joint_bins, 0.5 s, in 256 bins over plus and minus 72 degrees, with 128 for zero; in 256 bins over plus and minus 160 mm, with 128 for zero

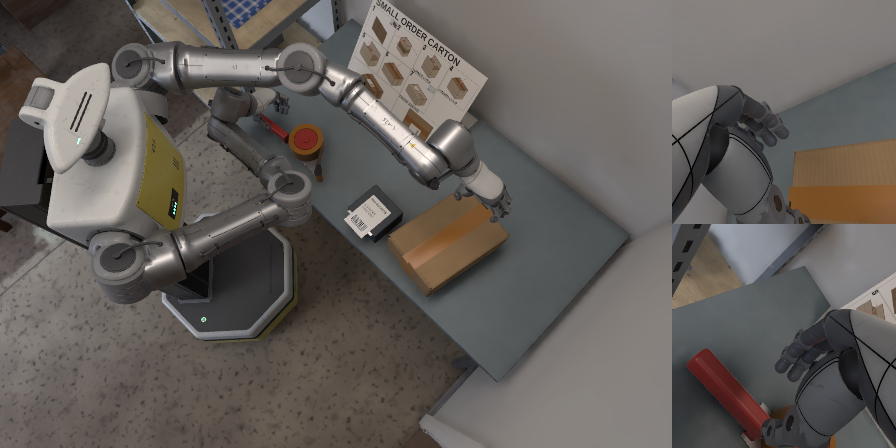R joints 80 -11 -96 103 31 -81 79, 324 319 102, 16 -12 -98, 54 84 -2, 49, tips 13 18 134, 25 83 135, 7 83 135, -11 84 131. L joints 99 15 -100 46 105 -39 20, 855 -70 258, 1 -2 -100, -85 53 -2, 81, tips 11 -2 134, 25 -99 136, 7 -100 135, -11 -100 131. Torso joints 743. Base. Camera 574 -466 1374, -5 32 -95, 100 -4 -7

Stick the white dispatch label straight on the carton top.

133 134 128 134 132 130 117 97 129 132 128 128 124 128 128 125 128 128 124 128 128 128 128 128 128 128 128 199 128 128 128 128 128 128 128 128 128 128 128 128 128 128 128 128
